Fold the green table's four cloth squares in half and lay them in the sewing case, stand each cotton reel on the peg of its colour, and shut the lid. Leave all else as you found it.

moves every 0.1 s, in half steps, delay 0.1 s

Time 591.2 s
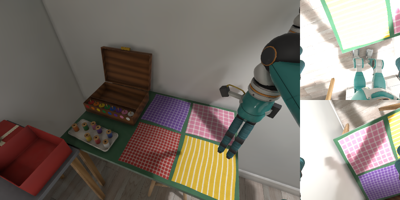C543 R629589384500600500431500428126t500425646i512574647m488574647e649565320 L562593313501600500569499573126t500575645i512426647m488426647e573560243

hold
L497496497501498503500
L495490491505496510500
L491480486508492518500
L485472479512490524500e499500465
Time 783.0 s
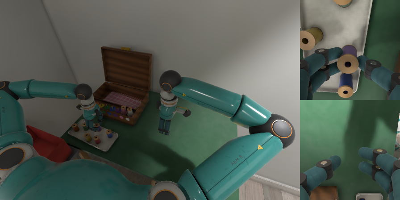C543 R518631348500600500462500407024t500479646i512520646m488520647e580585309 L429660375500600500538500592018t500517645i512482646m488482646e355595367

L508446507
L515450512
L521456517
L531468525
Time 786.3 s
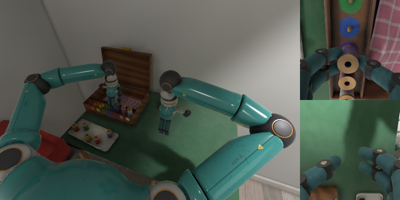C543 R518631348500600500462500407024t500479646i512520646m488520647e580585309 L452651403500600500537500593018t500517645i512482646m488483646e382594378

L500510500
L500510500
L500508500
L500508500
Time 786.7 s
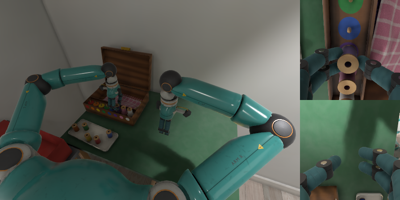C543 R518631348500600500462500407024t500479646i512520646m488520647e580585309 L452653403500600500538500593018t500517645i512482646m488483646e382596379

L500508500
L500500500
hold
hold
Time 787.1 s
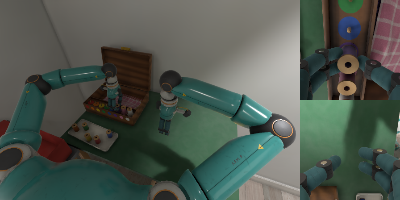C543 R518631348500600500462500407024t500479646i512520646m488520647e580585309 L452653403500600500538500593018t500517645i512482646m488483646e382596379

Li500511496m500507498
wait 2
Lt500492497i500508497m500506498
Lt500497499i500503499m500502499
Lt500501500i500499500m500499500
Lt500502500i500498500m500498500
Lt500503500i500497500m500497500
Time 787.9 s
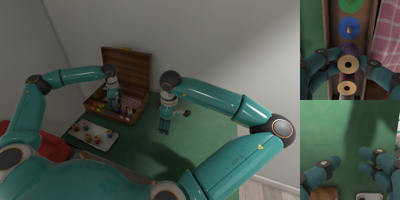C543 R518631348500600500462500407024t500479646i512520646m488520647e580585309 L452654403500600500538500593020t500519645i512481646m488482646e382596379

Lt500504500i500496500m500496500
Lt500508500i500492500m500492500
hold
Lt500505500
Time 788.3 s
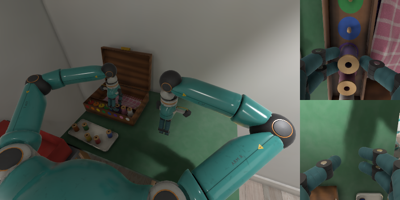C543 R518631348500600500462500407024t500479646i512520646m488520647e580585309 L452654403500600500538500593032t500525645i512475646m488476646e382596379

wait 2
Lt500501500
hold
L500496500
L500494500
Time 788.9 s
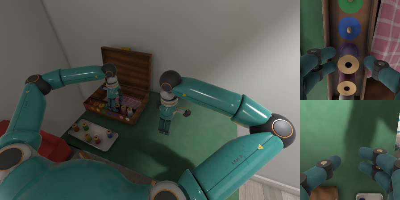C543 R518631348500600500462500407024t500479646i512520646m488520647e580585309 L452654403500600500538500593040t500529645i512472646m488473646e382596379

L500486500
L500476500
L500466500
L500462500
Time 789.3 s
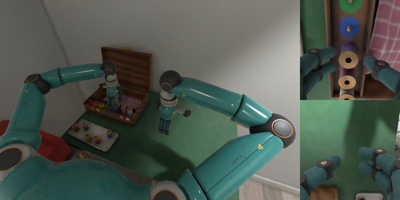C543 R518631348500600500462500407024t500479646i512520646m488520647e580585309 L452650403500600500538500593040t500529645i512472646m488473646e382594378

L500472500
hold
hold
L500500500
L499500497
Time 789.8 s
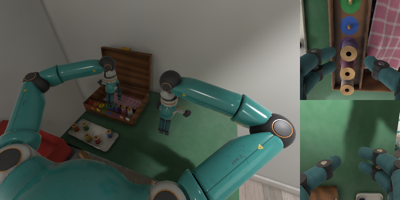C543 R518631348500600500462500407024t500479646i512520646m488520647e580585309 L452645404500600500538500593040t500529645i512472646m488473646e383592378

L497500486
L493498474
L488498454
L485498440
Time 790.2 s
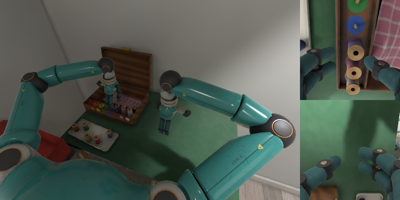C543 R518631348500600500462500407024t500479646i512520646m488520647e580585309 L451645399500600500537500593040t500529645i512472646m488473646e381592377

L485500434
L485502434
L487510435
L487518435e484494492
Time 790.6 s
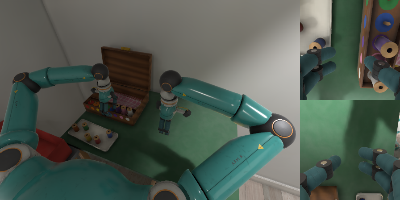C543 R518631348500600500462500407024t500479646i512520646m488520647e580585309 L448645385500600500538499593040t500529645i512472646m488473646e375591375

L489522435499500502500
L488522437
L490518449
L493512463
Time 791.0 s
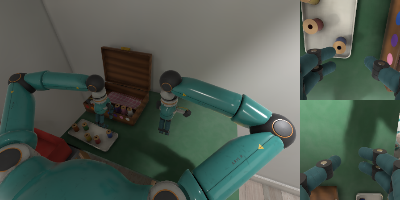C543 R518631348500600500462500407024t500479646i512520646m488520647e580585309 L445649371500600500538500593040t500529645i512472646m488473646e371590374

L497506480
hold
hold
hold
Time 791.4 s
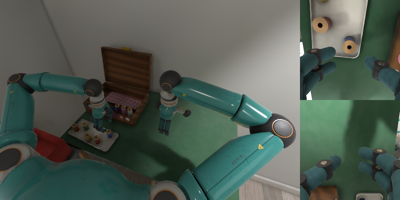C543 R518631348500600500462500407024t500479646i512520646m488520647e580585309 L445650368500600500537500593040t500529645i512472646m488473646e371591374

L500508500
L500514500
L500522500
L499528502
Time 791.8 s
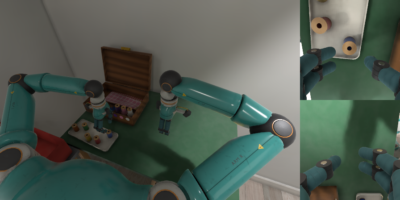C543 R518631348500600500462500407024t500479646i512520646m488520647e580585309 L445652368500600500538500593040t500529645i512472646m488473646e371591374

L500530500
L502530501
L500530500
L499530502
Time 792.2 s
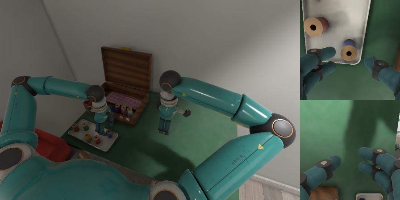C543 R518631348500600500462500407024t500479646i512520646m488520647e580585309 L445659368500600500538500593040t500529645i512472646m488473646e371595375

L500530500e499506502
L500528500e501510503
L500522500e501510503
L500516500
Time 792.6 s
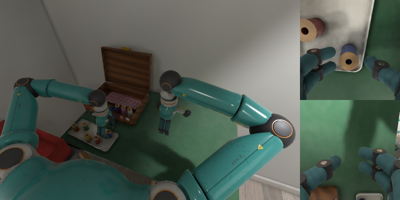C543 R518631348500600500462500407024t500479646i512520646m488520647e580585309 L445665368500600500538500593040t500529645i512472646m488473646e371597376

L500510500
hold
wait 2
Lt500496500i500505500m500504500
hold
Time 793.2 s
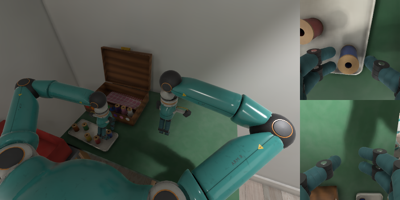C543 R518631348500600500462500407024t500479646i512520646m488520647e580585309 L445667368500600500538500593040t500529645i512472646m488473646e372598376

Lt500496500
Lt500496500i500505500m500504500
Lt500496500i500504500
Lt500496500i500504500m500504500
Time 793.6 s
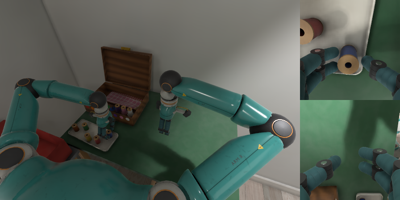C543 R518631348500600500462500407024t500479646i512520646m488520647e580585309 L445667368500600500538500593030t500524645i512477646m488477646e372598376

Lt500496500i500504500m500504500
Lt500496500i500504500
Lt500496500i500505500m500504500
Lt500501500i500499500m500504501
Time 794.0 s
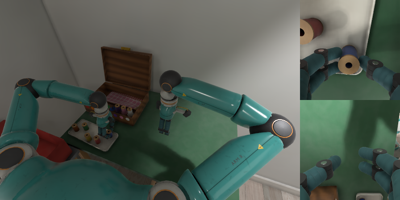C543 R518631348500600500462500407024t500479646i512520646m488520647e580585309 L445667368500600500538500593022t500520645i512481647m488481646e372598376

Lt500499500i500501500m500499501
Lt500494498i500504498m500502499
Lt500489496i500508497m500505497
hold
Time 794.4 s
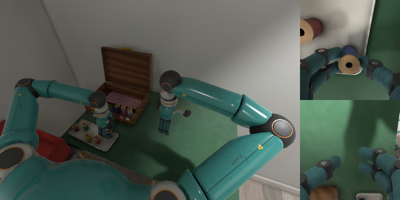C543 R518631348500600500462500407024t500479646i512520646m488520647e580585309 L445667368500600500538500593021t500519645i512482647m488482647e372598376

Lt500491497i500508498m500506498
hold
hold
hold
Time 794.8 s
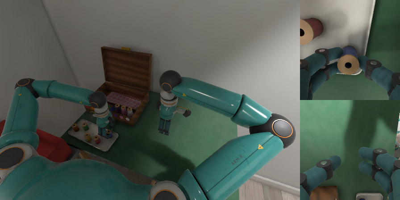C543 R518631348500600500462500407024t500479646i512520646m488520647e580585309 L445667368500600500538500593019t500518645i512482647m488482646e372598376

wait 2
L500488500
L500472500
L500456500
L500446500
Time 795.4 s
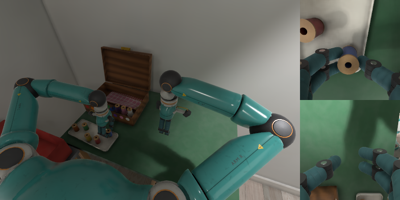C543 R518631348500600500462500407024t500479646i512520646m488520647e580585309 L445664368500600500538500593019t500518645i512482647m488482646e371597376

L498442506
L495446513
L493450523
L494456532
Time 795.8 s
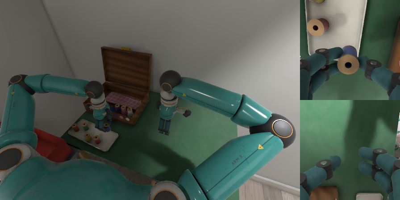C543 R518631348500600500462500407024t500479646i512520646m488520647e580585309 L444652369500600500538500593019t500518645i512482647m488482646e370592374

L491470544
L488482553e491494494
L487488555e491494494
L487488555
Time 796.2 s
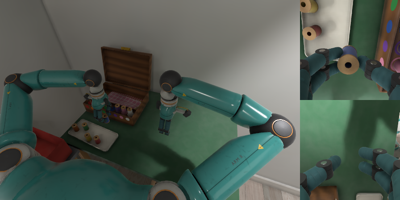C543 R518631348500600500462500407024t500479646i512520646m488520647e580585309 L442645378500600500538500593019t500518645i512482647m488482646e368590373

L487488555500500500500
L488488558
L497494557
L506500556
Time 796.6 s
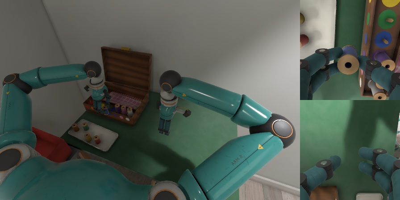C543 R518631348500600500462500407024t500479646i512520646m488520647e580585309 L439643392500600499537500593019t500518645i512482647m488482646e369590373

L513506555
L516506553
L513506544
L509504532
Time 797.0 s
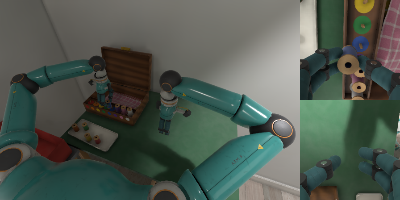C543 R518631348500600500462500407024t500479646i512520646m488520647e580585309 L442644403500600500538501593019t500518645i512482647m488482646e373592375

L504502517
hold
hold
L500500500501500498500
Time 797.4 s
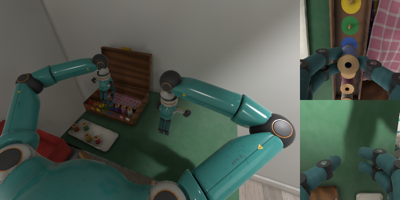C543 R518631348500600500462500407024t500479646i512520646m488520647e580585309 L443644407500600500538500593019t500518645i512482647m488482646e376593376

hold
hold
hold
L500504500
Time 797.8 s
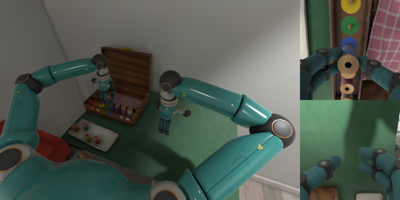C543 R518631348500600500462500407024t500479646i512520646m488520647e580585309 L443644407501600500538500593019t500518645i512482647m488482646e376593376

L500510500499502502500
L500512500
L500512500500500500500
L500512500
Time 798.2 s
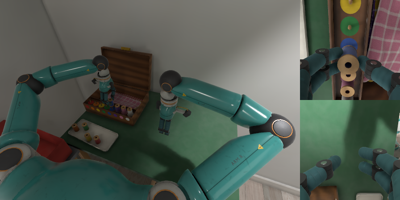C543 R518631348500600500462500407024t500479646i512520646m488520647e580585309 L443646407500600500538500592019t500518645i512482647m488482646e376593376

L500512500
L501512498
L501512498
L500510500
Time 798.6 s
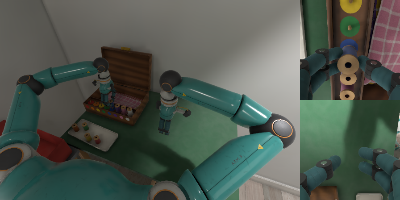C543 R518631348500600500462500407024t500479646i512520646m488520647e580585309 L443649407500600500538500592019t500518645i512482647m488482646e375595376

L499510502
L500512500
L500512500
L500510500
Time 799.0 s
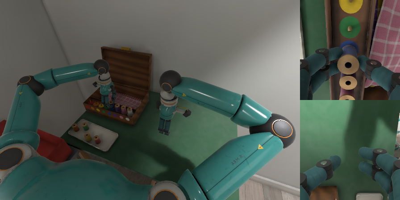C543 R518631348500600500462500407024t500479646i512520646m488520647e580585309 L443651407500600500538500592019t500518645i512482647m488482646e375596377

L500510500
L500510500
L500508500
L500506500
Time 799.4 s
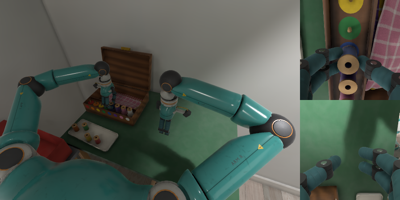C543 R518631348500600500462500407024t500479646i512520646m488520647e580585309 L443653407500600500538500592019t500518645i512482647m488482646e375597377

L500506500t500493498i500509497
L500506500
Lt500492498m500506498
L500500500t500490497i500509497m500507498
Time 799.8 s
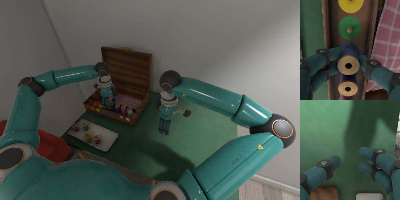C543 R518631348500600500462500407024t500479646i512520646m488520647e580585309 L443654407500600500538500592018t500518645i512483646m488483646e375597377

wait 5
Lt500495499i500505499m500504499
Lt500501500i500501500m500501500
Lt500501500i500498500m500498500
Lt500503500i500497500m500497500
L499500502t500503500i500496500m500496500
Lt500508500i500492500m500492500
Lt500508500i500492500
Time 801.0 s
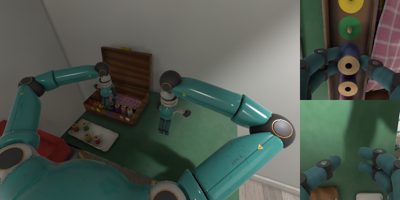C543 R518631348500600500462500407024t500479646i512520646m488520647e580585309 L443654407500600500538500592026t500522646i512479647m488479646e375597377

hold
hold
hold
hold
